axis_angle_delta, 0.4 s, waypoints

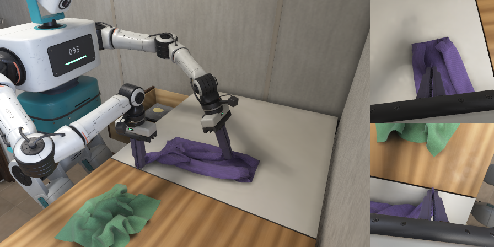R 406 -68 814, 1 0 -100, -100 6 -1, 5. L 681 67 836, 37 -4 -93, -12 -99 0, 4. Base. Camera 841 -700 1417, -33 79 -51, 92 38 -1

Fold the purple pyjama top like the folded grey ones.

right position: 0.0 0.0 -0.1; rotation: -0.48 0.87 0.09 0.1; gripper: 0.4
left position: 0.2 0.0 -0.2; rotation: -0.34 -0.93 0.11 0.7; gripper: 0.3
base: 0.0 0.0 0.0
